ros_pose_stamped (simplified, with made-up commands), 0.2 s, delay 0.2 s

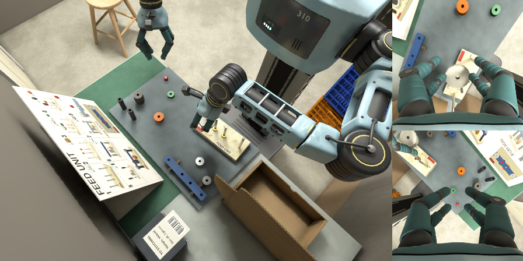R 399 -238 246, 25 28 -93, 74 -67 0, 25, tips 19 -20 131, 19 21 131, -19 21 131, -19 -21 131. L 417 -18 153, 12 -22 -97, -88 -48 0, 58, tips 19 37 131, 19 -37 131, -19 -30 132, -19 30 132. Base. Camera 673 217 847, -28 -28 -92, -73 69 1
right_pose: {position: {x: 0.3995, y: -0.2379, z: 0.2462}, orientation: {x: -0.897, y: -0.397, z: -0.176, w: 0.079}}
right_gripper: {position: 0.0250}
right_thumb: {thumb_x: 0.0186, thumb_y: -0.0202, thumb_z: 0.1313}
right_index: {index_x: 0.0186, index_y: 0.0210, index_z: 0.1314}
right_middle: {middle_x: -0.0186, middle_y: 0.0207, middle_z: 0.1311}
right_ring: {ring_x: -0.0186, ring_y: -0.0207, ring_z: 0.1309}
left_pose: {position: {x: 0.4173, y: -0.0177, z: 0.1528}, orientation: {x: 0.852, y: -0.507, z: 0.111, w: 0.064}}
left_gripper: {position: 0.0584}
left_thumb: {thumb_x: 0.0186, thumb_y: 0.0373, thumb_z: 0.1314}
left_index: {index_x: 0.0186, index_y: -0.0372, index_z: 0.1309}
left_middle: {middle_x: -0.0186, middle_y: -0.0301, middle_z: 0.1319}
left_ring: {ring_x: -0.0186, ring_y: 0.0305, ring_z: 0.1321}
base: {forward: 0.0000, left: 0.0000, turn_left: 0.000}

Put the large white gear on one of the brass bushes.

right_pose: {position: {x: 0.3993, y: -0.2380, z: 0.2462}, orientation: {x: -0.897, y: -0.397, z: -0.176, w: 0.078}}
right_index: {index_x: 0.0186, index_y: 0.0216, index_z: 0.1313}
right_middle: {middle_x: -0.0186, middle_y: 0.0207, middle_z: 0.1310}
right_ring: {ring_x: -0.0186, ring_y: -0.0210, ring_z: 0.1309}
left_pose: {position: {x: 0.3662, y: 0.0172, z: 0.1408}, orientation: {x: 0.853, y: -0.507, z: 0.104, w: 0.065}}
left_gripper: {position: 0.0589}
left_thumb: {thumb_x: 0.0186, thumb_y: 0.0374, thumb_z: 0.1309}
left_index: {index_x: 0.0186, index_y: -0.0377, index_z: 0.1307}
left_middle: {middle_x: -0.0186, middle_y: -0.0133, middle_z: 0.1279}
left_ring: {ring_x: -0.0186, ring_y: 0.0139, ring_z: 0.1282}
